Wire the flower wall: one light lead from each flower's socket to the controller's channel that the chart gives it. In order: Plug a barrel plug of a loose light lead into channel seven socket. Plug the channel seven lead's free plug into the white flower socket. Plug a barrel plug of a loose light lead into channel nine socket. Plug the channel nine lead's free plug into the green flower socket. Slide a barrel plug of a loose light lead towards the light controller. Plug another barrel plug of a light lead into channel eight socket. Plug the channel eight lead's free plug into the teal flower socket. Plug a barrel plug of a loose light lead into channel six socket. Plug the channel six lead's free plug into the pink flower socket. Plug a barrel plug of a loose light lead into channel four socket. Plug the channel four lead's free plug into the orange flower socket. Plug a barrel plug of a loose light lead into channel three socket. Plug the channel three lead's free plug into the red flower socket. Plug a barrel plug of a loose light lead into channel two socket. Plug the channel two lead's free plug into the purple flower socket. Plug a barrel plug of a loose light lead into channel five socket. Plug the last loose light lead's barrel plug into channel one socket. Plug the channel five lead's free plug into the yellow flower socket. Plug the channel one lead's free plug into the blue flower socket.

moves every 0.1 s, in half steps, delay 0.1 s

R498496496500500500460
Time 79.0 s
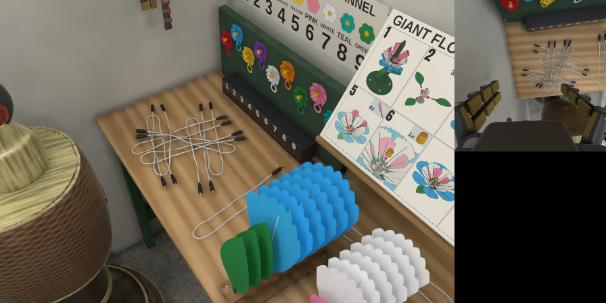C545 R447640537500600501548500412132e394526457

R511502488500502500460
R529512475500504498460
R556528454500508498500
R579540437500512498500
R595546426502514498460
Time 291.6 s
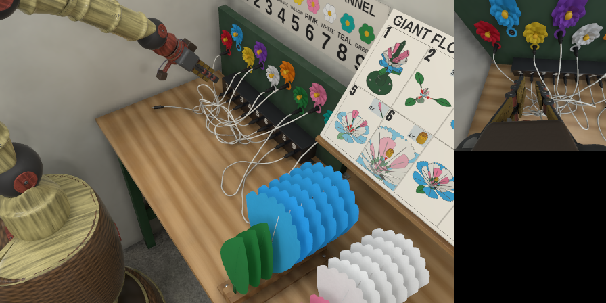C545 R479688531548578542566500425023e388573441

R480508497494478506500
R482506497494478504500
R480500495496476504500
R478500493496476506500
R480500495498478506500
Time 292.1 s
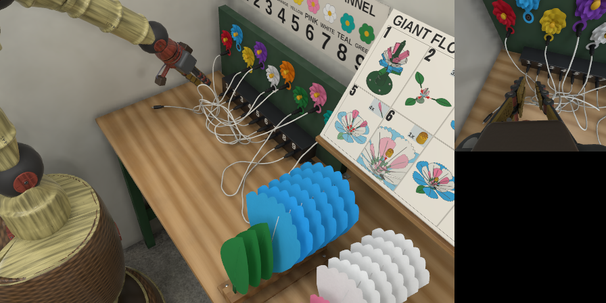C545 R474690531536581546579499439023e390570440

R480502497496478504500
R474508501492462504500
R464514504486436507500
R458516508482416509500
R453518512480406505500
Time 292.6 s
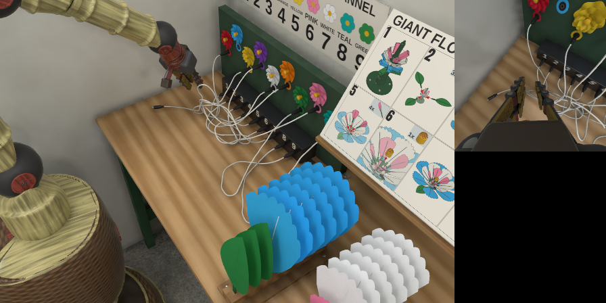C545 R466693532512587548597499477023e393574441

R451522514478404501500
R449522516476402497500
R449520516476402495500
R447522516478402491500
R445522518481402487500
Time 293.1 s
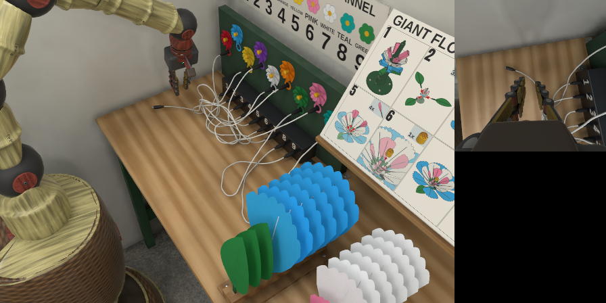C545 R454699536482595525581500558023e403580454

R443522520483402483500
R443522520487404479500
R443526518491406480500
R447530516495416480500
R455540512499432484500
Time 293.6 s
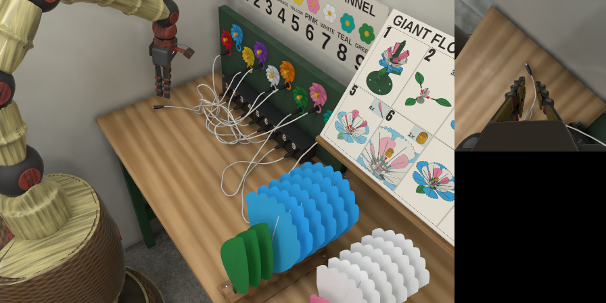C545 R440707541490599501513501599023e398583465

R470542509500452490500
R486534501
R496522498502494498500
hold
R498500498
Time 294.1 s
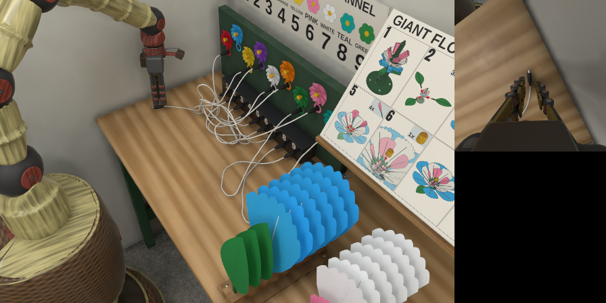C545 R436715543495600499491500600023e397585468

hold
hold
R500496498500500500500
hold
R500502498
R500516496500496500500
